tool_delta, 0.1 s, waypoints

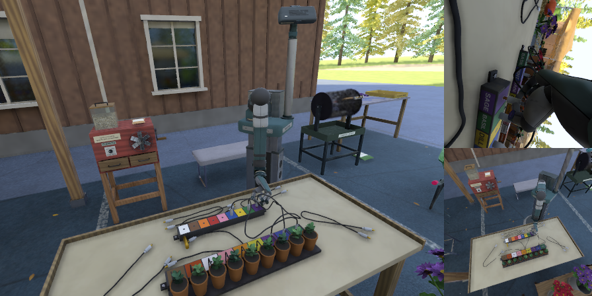R 138 650 887, -62 54 -57, 68 0 -73, 2, tips 18 33 107, 18 56 109, 7 46 62. Base. Camera 712, -2 37 93, 100 5 0

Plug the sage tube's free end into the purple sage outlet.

R506496502500500500498t501514491i504483488m500500500 B500500500
